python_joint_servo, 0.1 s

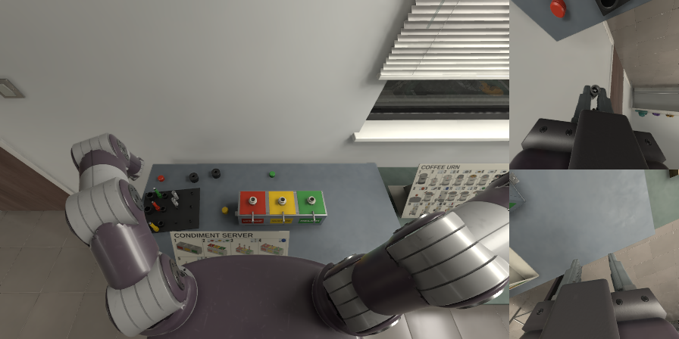R joints 65 19 47 108 3 5 -51, 179 -440 983, 0 0 -100, -28 -96 0, 52. L joints 30 56 32 65 51 -22 149, 540 541 970, 40 58 -71, -82 58 1, 16. Torso joints 868. Base. Head 0 55. Camera 16 -4 1734, 57 0 -82, 0 -100 0
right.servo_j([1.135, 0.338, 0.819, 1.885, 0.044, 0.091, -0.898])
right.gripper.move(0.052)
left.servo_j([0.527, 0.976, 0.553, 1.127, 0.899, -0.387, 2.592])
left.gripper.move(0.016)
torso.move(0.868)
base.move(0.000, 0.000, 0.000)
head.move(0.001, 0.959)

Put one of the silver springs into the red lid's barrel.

right.servo_j([1.139, 0.329, 0.824, 1.892, 0.053, 0.086, -0.911])
left.servo_j([0.532, 0.970, 0.562, 1.126, 0.885, -0.384, 2.603])
left.gripper.move(0.011)
base.move(0.024, -0.033, 0.000)
head.move(0.004, 0.960)
